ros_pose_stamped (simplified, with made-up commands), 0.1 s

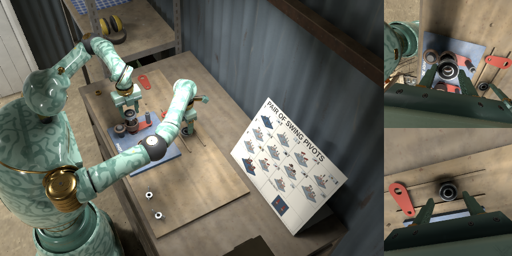R 624 -16 69, 0 0 -100, 5 -100 0, 69. L 415 84 150, 0 0 -100, 100 4 0, 51. Base. Camera 207 -960 1233, 28 59 -75, 90 -44 -1
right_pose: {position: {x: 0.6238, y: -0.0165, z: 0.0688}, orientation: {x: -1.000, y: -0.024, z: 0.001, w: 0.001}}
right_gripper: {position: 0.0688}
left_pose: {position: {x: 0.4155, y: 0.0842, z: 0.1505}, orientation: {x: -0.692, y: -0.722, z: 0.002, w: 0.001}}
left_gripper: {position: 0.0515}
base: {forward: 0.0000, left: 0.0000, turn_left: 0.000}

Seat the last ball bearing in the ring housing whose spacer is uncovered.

right_pose: {position: {x: 0.6244, y: -0.0164, z: 0.0602}, orientation: {x: -1.000, y: -0.025, z: 0.001, w: 0.001}}
left_pose: {position: {x: 0.4148, y: 0.0837, z: 0.1450}, orientation: {x: -0.692, y: -0.722, z: -0.002, w: 0.002}}
left_gripper: {position: 0.0412}
